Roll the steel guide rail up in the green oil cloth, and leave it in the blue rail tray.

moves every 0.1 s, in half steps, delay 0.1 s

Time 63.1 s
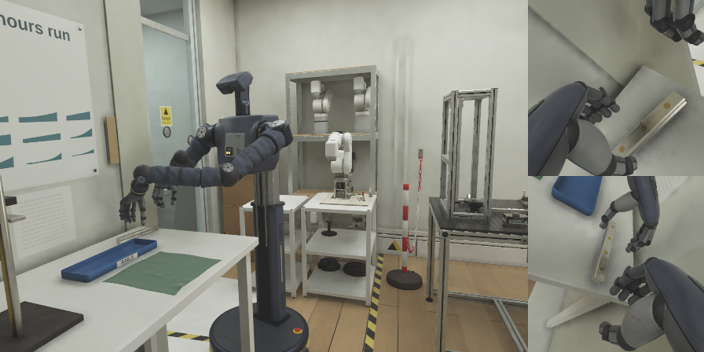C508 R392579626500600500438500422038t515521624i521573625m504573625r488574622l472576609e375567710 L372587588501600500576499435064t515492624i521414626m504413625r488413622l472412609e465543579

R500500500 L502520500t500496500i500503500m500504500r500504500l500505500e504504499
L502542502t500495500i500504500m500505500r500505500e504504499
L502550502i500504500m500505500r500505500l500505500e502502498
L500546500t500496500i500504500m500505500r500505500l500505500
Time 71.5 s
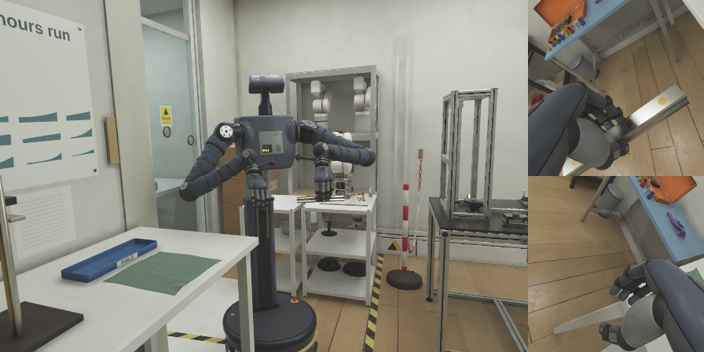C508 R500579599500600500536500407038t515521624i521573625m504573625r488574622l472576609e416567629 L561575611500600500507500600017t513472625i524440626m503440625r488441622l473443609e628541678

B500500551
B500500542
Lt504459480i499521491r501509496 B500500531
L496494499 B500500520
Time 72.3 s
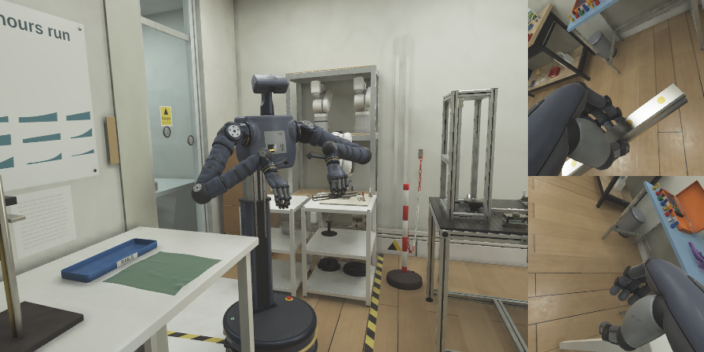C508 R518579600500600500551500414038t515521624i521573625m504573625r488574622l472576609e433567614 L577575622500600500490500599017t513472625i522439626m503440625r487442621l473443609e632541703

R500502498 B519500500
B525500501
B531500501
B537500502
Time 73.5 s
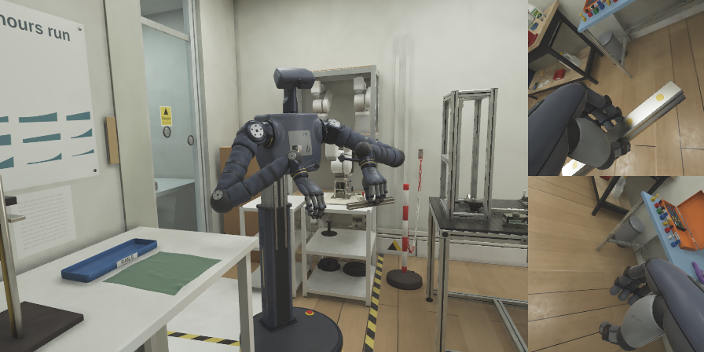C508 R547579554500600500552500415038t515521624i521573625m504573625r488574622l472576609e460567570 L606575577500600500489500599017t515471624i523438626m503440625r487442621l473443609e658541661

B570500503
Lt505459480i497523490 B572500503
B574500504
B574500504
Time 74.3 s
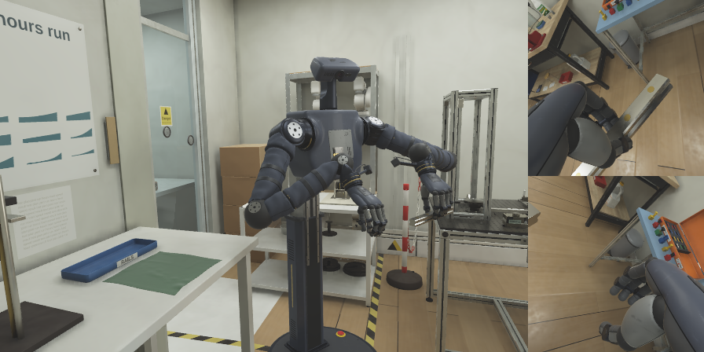C508 R583579501500600500554500416038t515521624i521573625m504573625r488574622l472576609e495567516 L641575525500600500487500599015t519470624i515437626m503441625r488446620l473443609e691541610

Lt498461481i504527489 B570500503
B567500503
B565500503
Lt498459479i495521491r501508497 B562500503
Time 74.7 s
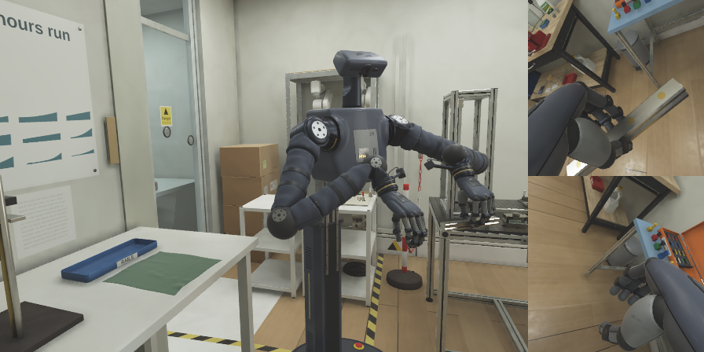C508 R600579476500600500555500416038t515521624i521573625m504573625r488574622l472576609e512567490 L658575500500600500486500599017t517472625i526440626m503441625r487442622l473443609e707541586

Li494518492 B558500503
B554500502
Lt501459480i498522491r502509496 B550500502
B545500502
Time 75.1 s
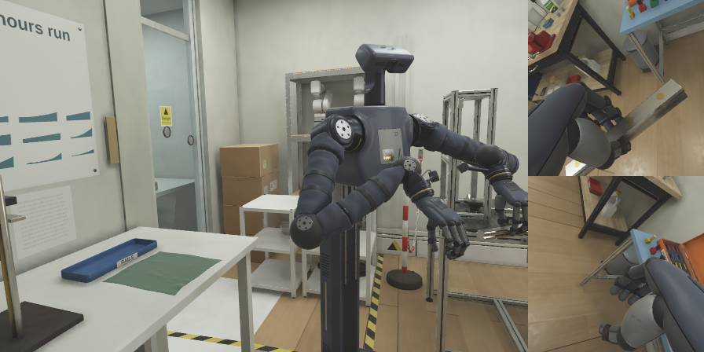C508 R614579456500600500555500417038t515521624i521573625m504573625r488574622l472576609e527567468 L672575480500600500485500599017t516471624i522438626m503440625r487442622l473443609e721541565

B540500502
Lt500460480i501524490m502511495r501507497 B535500502
B529500501
B523500501
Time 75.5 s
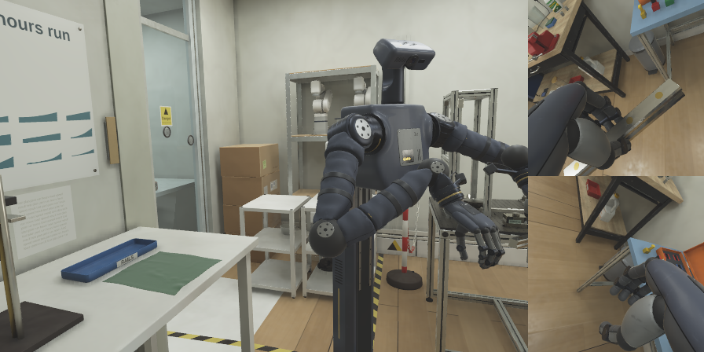C508 R624579442500600500556500417038t515521624i521573625m504573625r488574622l472576609e538567453 L682575466500600500485500599017t516471624i524439626m504440625r487442621l473443609e731541551

Lt501458480i494520492r501509496 B517500501
B512500500
hold
Lt503459480i498522491 B502500498
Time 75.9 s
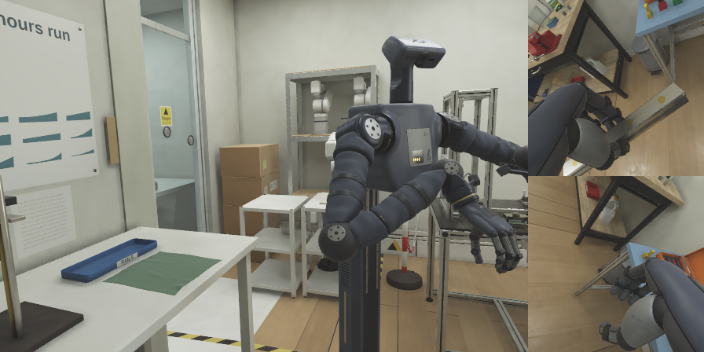C508 R628579436500600500556500417038t515521624i521573625m504573625r488574622l472576609e542567446 L686575461500600500484500599017t514471624i521439626m505440625r487442621l473443609e736541545

B501500494
B502500489
R500500500 L500496500 B503500484
B505500479
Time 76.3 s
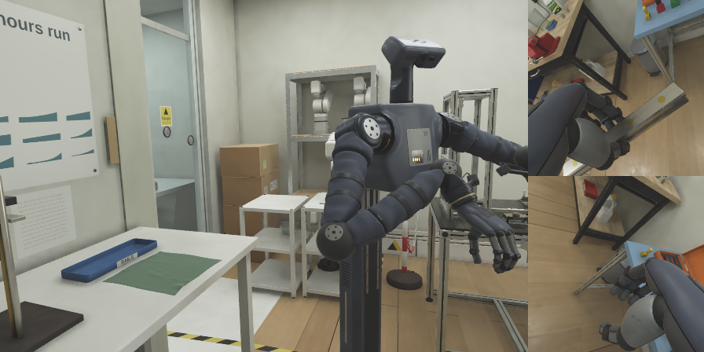C508 R626579436500600500554500416038t515521624i521573625m504573625r488574622l472576609e541567446 L684575459500600500486500599017t514471624i523439626m505440625r487442621l473443609e736541542

B507500475
R498500500 Lt504459480i497522490 B508500471
L498496500 B508500467
B509500463
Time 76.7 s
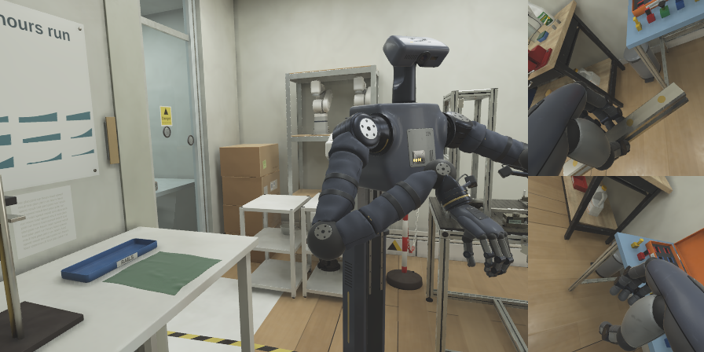C508 R620579432500600500547500412038t515521624i521573625m504573625r488574622l472576609e536567448 L679575451500600500494500600017t514472624i523439626m505440625r487442621l473443609e737541531

B511500459
L498494500 B512500454
R498500500 B513500449
Lt505458480 B514500446
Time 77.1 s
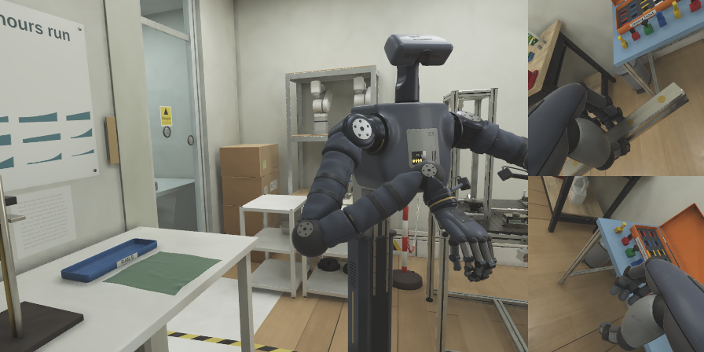C508 R608579427500600500536500407038t515521624i521573625m504573625r488574622l472576609e527567454 L669575438500600500507500600017t514472624i523439626m505440625r487442621l473443609e737541511

B515499443
B515499439
B516499436
L498496502 B517499433
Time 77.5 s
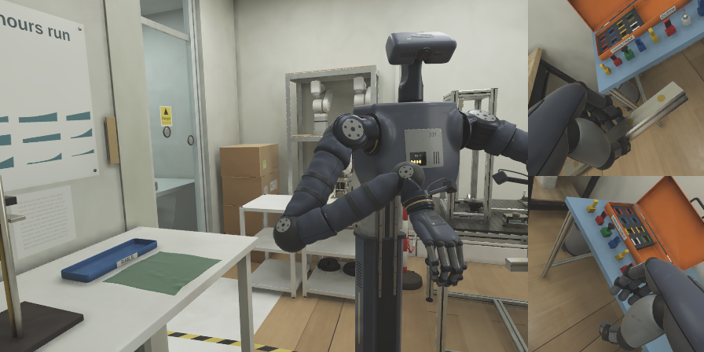C508 R590579422500600500519500402038t515521624i521573625m504573625r488574622l472576609e516566463 L653575422500600500525500597017t515471624i523439626m505440625r487442621l473443609e733541483

B518499430
B519499427
B520499424
B520499421
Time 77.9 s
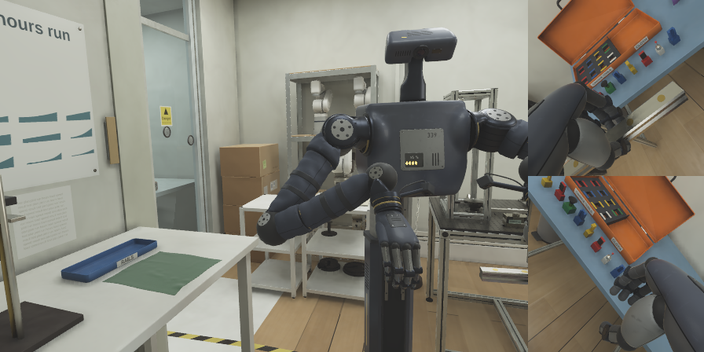C508 R569579421500600500497500400038t515521624i521573625m504573625r488574622l472576609e505566477 L630575408500600500545500589017t515471624i523439626m505440625r487442621l473443609e721541451

L498494502 B520498420
L498494502 B521498418
Lt505458480i496523490 B522498417
B522498416
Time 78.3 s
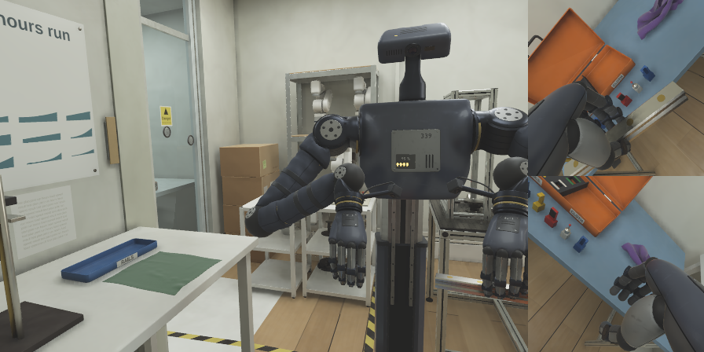C508 R548579425500600500476500403038t515521624i521573625m504573625r488574622l472576609e497566495 L604575399500600500563500578017t515471624i523439626m505440625r487442621l473443609e700541418

B522498415
R499498504 B522498414
R499498504 Lt501460480r501503499 B522498413
B523498413
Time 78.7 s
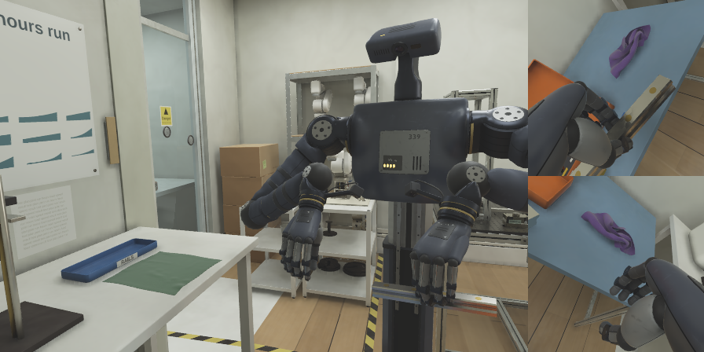C508 R521579437500600500449500414038t515521624i521573625m504573625r488574622l472576609e492566516 L568575396500600500582500557016t519470625i515438626m504441625r488446620l473443609e669541389

Lt500460480 B523498414
B522498414
B522498414
Lt498460480i504525490r500503499 B522498414
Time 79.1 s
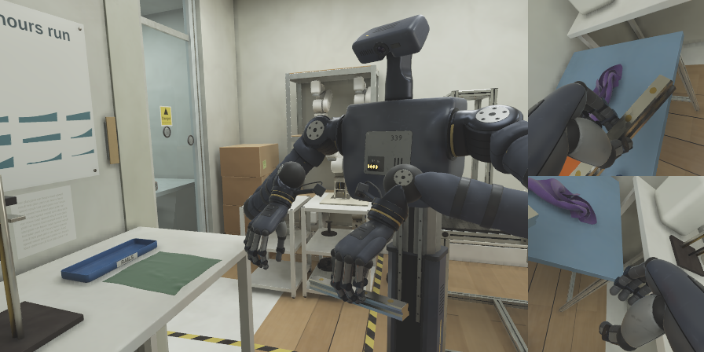C508 R501579454500600500428500430038t515521624i521573625m504573625r488574622l472576609e494566537 L535575402500600500594500533016t519470624i516438626m504441625r488446620l473443609e631541369

B522498415
B522498417
B521498419
B520498420
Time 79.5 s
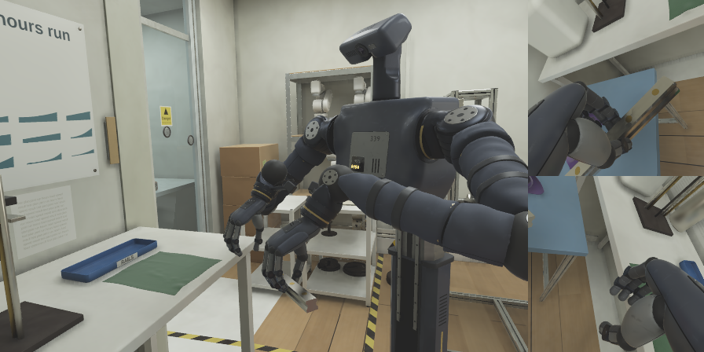C508 R486579475500600500413500451038t515521624i521573625m504573625r488574622l472576609e500566558 L506575416500600500600500508016t518470624i518438626m505441625r488444621l473443609e590541360

B520498422
Lt498460480i502525489r500505498 B520498424
B519498427
B518498430
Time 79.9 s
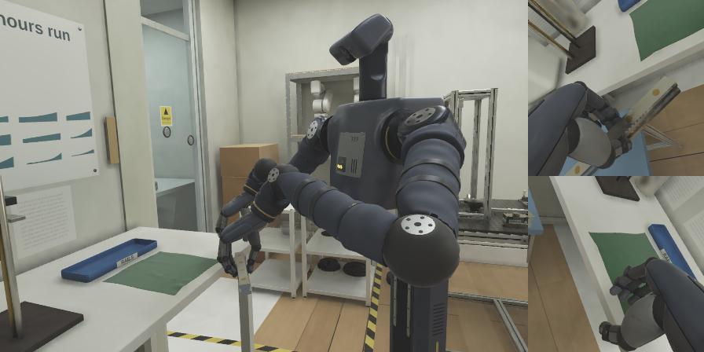C508 R477579497500600500404500472038t515521624i521573625m504573625r488574622l472576609e511566574 L483575435500600500599500484016t517470624i519438626m505440625r488444621l473443609e551541361

B517498433
Lt499460480i500523490r501508497 B517498435
B516498438
B515498442
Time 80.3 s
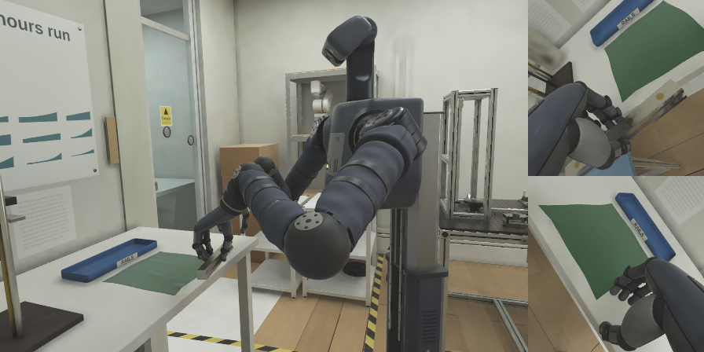C508 R475579518500600500400500493038t515521624i521573625m504573625r488574622l472576609e523566586 L467575455500600500593500465017t515472624i525439626m505440625r487442622l473443609e518541369

Lt502458480i494519492 B514498446
L502494498 B513499450
R502500498 Lt505458480r502511495 B512499454
B511499457
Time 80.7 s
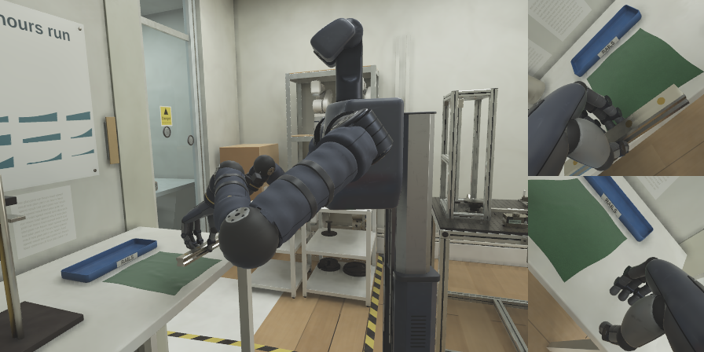C508 R475579534500600500400500509038t515521624i521573625m504573625r488574622l472576609e535566594 L458575473500600500587500450017t512472624i522439626m505440625r487441622l473443609e494541381

Li498521491 B510499460
Lr501508496 B508499465
B507499469
R502498498 B506499473
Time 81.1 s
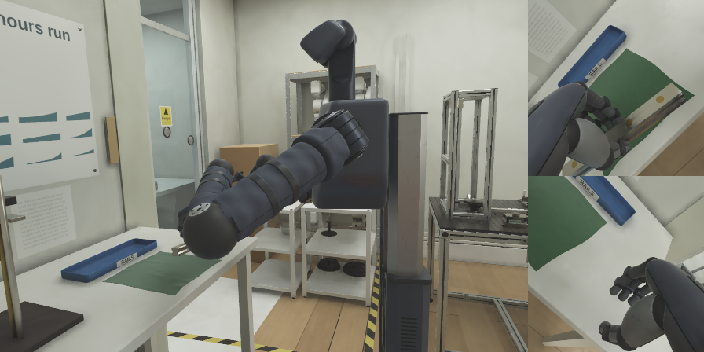C508 R477579545500600500402500520038t515521624i521573625m504573625r488574622l472576609e544567598 L453575487500600500580500441017t513472624i520439626m505440625r488442621l473443609e477541391

Lt505458480i500522491r500506497 B505499478
L500496498 B504499483
R500498498 L501496496 B503499487
B502499492
